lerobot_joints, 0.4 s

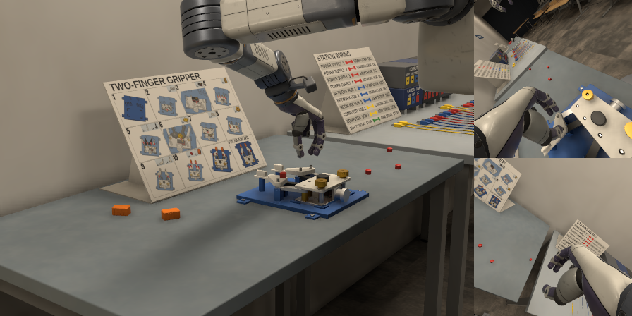R joints 65 124 -63 125 101 -49 5, 340 -500 1131, 0 0 -100, 100 0 0, 33, tips 15 23 124, 24 71 125, 7 70 125, -10 40 66, -21 39 60. L joints 80 32 -105 101 99 -40 -36, 447 3 901, 0 0 -100, 10 99 0, 26, tips 14 -26 124, 24 -67 126, 6 -68 126, -10 -41 66, -22 -39 59. Torso joints 757. Base. Camera -420 1133 1233, 68 -70 -24, -72 -69 -2
{"right_j1.pos": 64.5, "right_j2.pos": 124.0, "right_j3.pos": -63.2, "right_j4.pos": 124.9, "right_j5.pos": 101.5, "right_j6.pos": -49.4, "right_j7.pos": 4.9, "right_grip.pos": 34, "right_thumb_x.pos": 14.7, "right_thumb_y.pos": 22.8, "right_thumb_z.pos": 124.2, "right_index_x.pos": 23.8, "right_index_y.pos": 70.6, "right_index_z.pos": 125.3, "right_middle_x.pos": 6.6, "right_middle_y.pos": 70.5, "right_middle_z.pos": 125.0, "right_ring_x.pos": -9.8, "right_ring_y.pos": 40.5, "right_ring_z.pos": 65.9, "right_little_x.pos": -21.5, "right_little_y.pos": 39.1, "right_little_z.pos": 59.8, "left_j1.pos": 79.5, "left_j2.pos": 31.9, "left_j3.pos": -104.6, "left_j4.pos": 101.0, "left_j5.pos": 98.9, "left_j6.pos": -39.9, "left_j7.pos": -36.5, "left_grip.pos": 27, "left_thumb_x.pos": 14.4, "left_thumb_y.pos": -25.9, "left_thumb_z.pos": 124.3, "left_index_x.pos": 23.8, "left_index_y.pos": -66.9, "left_index_z.pos": 125.7, "left_middle_x.pos": 6.3, "left_middle_y.pos": -67.6, "left_middle_z.pos": 125.8, "left_ring_x.pos": -9.7, "left_ring_y.pos": -40.6, "left_ring_z.pos": 65.9, "left_little_x.pos": -21.6, "left_little_y.pos": -39.2, "left_little_z.pos": 59.4, "t1.pos": 757.4, "forward.pos": 0.0, "left.pos": 0.0, "turn_left.pos": 0.0}

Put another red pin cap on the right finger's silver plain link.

{"right_j1.pos": 64.5, "right_j2.pos": 124.0, "right_j3.pos": -63.3, "right_j4.pos": 124.9, "right_j5.pos": 101.5, "right_j6.pos": -49.3, "right_j7.pos": 4.9, "right_grip.pos": 34, "right_thumb_x.pos": 14.8, "right_thumb_y.pos": 22.8, "right_thumb_z.pos": 124.3, "right_index_x.pos": 23.7, "right_index_y.pos": 70.5, "right_index_z.pos": 125.3, "right_middle_x.pos": 6.6, "right_middle_y.pos": 70.4, "right_middle_z.pos": 125.1, "right_ring_x.pos": -9.9, "right_ring_y.pos": 40.3, "right_ring_z.pos": 65.5, "right_little_x.pos": -20.8, "right_little_y.pos": 38.8, "right_little_z.pos": 59.3, "left_j1.pos": 81.0, "left_j2.pos": 16.4, "left_j3.pos": -106.9, "left_j4.pos": 95.2, "left_j5.pos": 88.1, "left_j6.pos": -35.4, "left_j7.pos": -14.4, "left_grip.pos": 28, "left_thumb_x.pos": 14.6, "left_thumb_y.pos": -25.6, "left_thumb_z.pos": 124.2, "left_index_x.pos": 23.8, "left_index_y.pos": -67.0, "left_index_z.pos": 125.6, "left_middle_x.pos": 6.3, "left_middle_y.pos": -67.7, "left_middle_z.pos": 125.8, "left_ring_x.pos": -9.8, "left_ring_y.pos": -40.8, "left_ring_z.pos": 66.3, "left_little_x.pos": -21.3, "left_little_y.pos": -39.7, "left_little_z.pos": 59.1, "t1.pos": 757.3, "forward.pos": 0.0, "left.pos": 0.1, "turn_left.pos": 0.0}
